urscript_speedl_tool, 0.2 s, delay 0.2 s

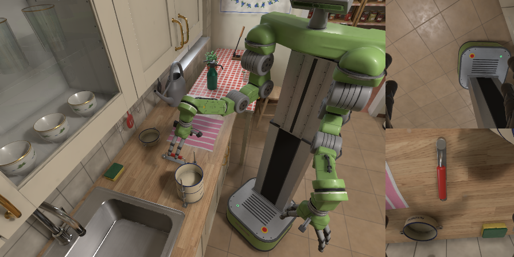R -99 752 742, -22 97 9, -41 -1 -91, 126, tips 19 -84 140, 18 85 140, -18 84 140, -18 -84 140. L 363 804 338, 0 100 0, -64 0 77, 126, tips 18 74 147, 18 -74 147, -18 -74 147, -18 74 147. Base. Camera 940, -3 66 75, 100 5 0

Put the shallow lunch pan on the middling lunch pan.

speedl(in_tool([-0.156, -0.140, 0.093, -0.13, 0.04, -0.68]), a=5) # right
rq_move(0) # right
set_thumb([0.000, 0.000, 0.000]) # right
set_index([0.000, 0.000, 0.000]) # right
set_middle([0.000, 0.000, 0.000]) # right
set_ring([0.000, 0.000, 0.000]) # right
speedl(in_tool([0.000, 0.002, -0.001, 0.00, 0.00, 0.00]), a=5) # left
rq_move(0) # left
set_thumb([0.000, 0.000, 0.000]) # left
set_index([0.000, 0.000, 0.000]) # left
set_middle([0.000, 0.000, 0.000]) # left
set_ring([0.000, 0.000, 0.000]) # left
set_base([0.000, 0.000, 0.00])
